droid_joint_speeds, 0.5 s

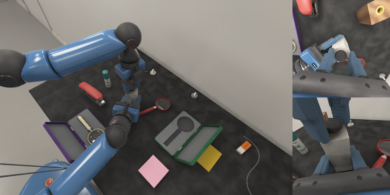R joints 1 0 95 47 -38 129, 621 -121 36, 83 44 -34, 47 -88 0, 44. L joints -32 55 48 0 -103 -69, 617 -122 115, 0 0 -100, 98 -19 0, 38. Torso joints 669. Base. Camera 333 -415 619, 46 35 -82, 64 -77 3

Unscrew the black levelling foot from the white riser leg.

[0.00, 0.00, 0.00, 0.00, 0.00, 0.00, 0.64, 0.00, 0.00, 0.01, 0.00, -0.01, -2.12, 0.59, 0.000, 0.000, 0.000, 0.000]
